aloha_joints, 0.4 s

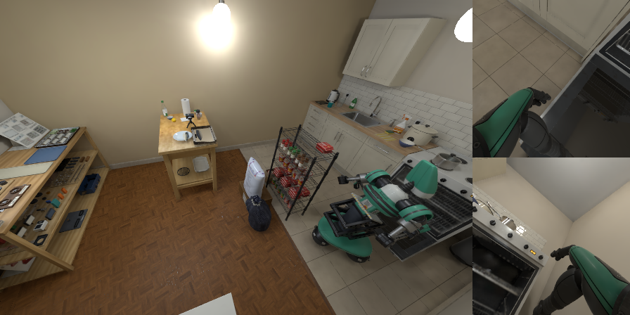R joints -15 14 -4 129 2 29 6, 492 -157 659, 94 25 -24, 23 6 97, 96, tips 15 -12 123, 24 105 124, 7 106 125, -10 40 67, -22 39 59. L joints -15 26 32 115 47 -61 76, 399 426 438, 34 -61 -72, -22 -79 57, 96, tips 16 12 123, 21 -106 124, 4 -106 125, -12 -107 121, -28 -104 102. Torso joints 20. Base. Camera -1372 -790 1978, 8 77 -63, 100 -6 5
[-0.265, 0.463, 0.556, 2.011, 0.815, -1.063, 1.323, 1.00, 0.016, 0.012, 0.123, 0.021, -0.106, 0.124, 0.004, -0.106, 0.125, -0.012, -0.107, 0.121, -0.028, -0.104, 0.102, -0.254, 0.241, -0.069, 2.259, 0.028, 0.501, 0.104, 1.00, 0.015, -0.012, 0.123, 0.024, 0.105, 0.124, 0.007, 0.106, 0.125, -0.010, 0.040, 0.067, -0.022, 0.039, 0.059, 0.020, 0.000, 0.000, 0.000]

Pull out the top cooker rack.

[-0.114, 0.567, 0.419, 2.075, 0.578, -1.079, 1.351, 1.00, 0.015, 0.012, 0.123, 0.021, -0.106, 0.124, 0.004, -0.106, 0.125, -0.012, -0.107, 0.121, -0.028, -0.104, 0.102, -0.254, 0.242, -0.069, 2.260, 0.028, 0.501, 0.104, 1.00, 0.015, -0.012, 0.123, 0.024, 0.106, 0.125, 0.006, 0.106, 0.125, -0.010, 0.040, 0.067, -0.021, 0.039, 0.059, 0.020, 0.000, 0.000, 0.000]
